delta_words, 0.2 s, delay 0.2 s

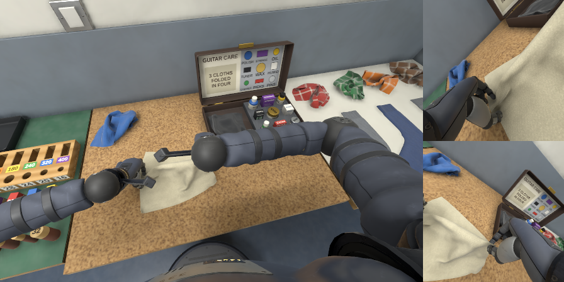R -27 513 296, 0 100 0, -7 0 100, 0, tips 15 39 123, 16 54 124, 7 45 62, -11 43 56, -22 42 51. L -244 612 268, 1 100 0, 3 0 -100, 17, tips 15 -24 124, 15 -69 125, 6 -44 73, -10 -40 64, -21 -39 59. Base. Head -8 55. Camera 626, 0 82 58, 100 0 0

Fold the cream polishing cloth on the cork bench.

R right 0t504529486i506472485m500500500r500500500l500500500 L left 1 down 2 close 17t500487498i501511498m500500496r500500495l501500496 E499500
